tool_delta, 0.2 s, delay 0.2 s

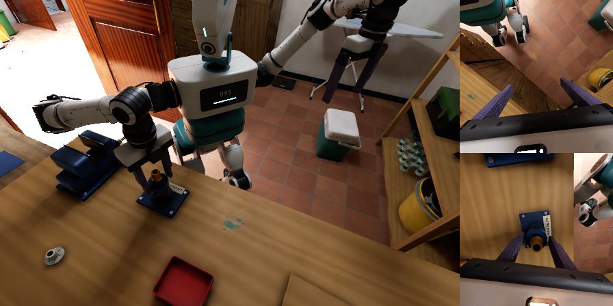R -188 513 362, 0 100 0, 63 0 77, 66. L 368 340 589, 0 100 0, 88 0 47, 128. Base. Camera 606, 3 73 68, 100 -4 0

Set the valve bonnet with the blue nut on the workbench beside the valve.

R500500467500500500500 L500500500 B500500500
